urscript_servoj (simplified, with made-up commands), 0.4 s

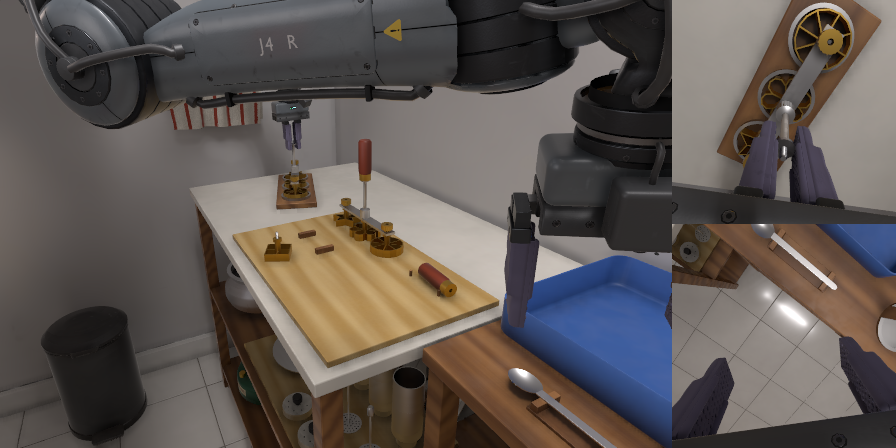R joints 20 1 21 82 15 -99 72, 530 -377 238, 9 13 -99, 96 -28 5, 94. L joints 14 85 -69 83 -34 -1 -159, 231 625 143, 2 2 -100, -92 -40 -3, 16. Torso joints 656. Base. Camera 347 -641 417, 0 92 -38, 100 -1 -3
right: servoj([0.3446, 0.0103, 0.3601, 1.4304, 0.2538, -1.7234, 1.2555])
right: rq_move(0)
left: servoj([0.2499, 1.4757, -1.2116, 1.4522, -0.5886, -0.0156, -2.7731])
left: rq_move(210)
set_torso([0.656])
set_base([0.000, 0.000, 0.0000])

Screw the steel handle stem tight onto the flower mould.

left: servoj([0.2479, 1.4725, -1.2136, 1.4472, -0.5838, -0.0137, -2.7775])
left: rq_move(181)
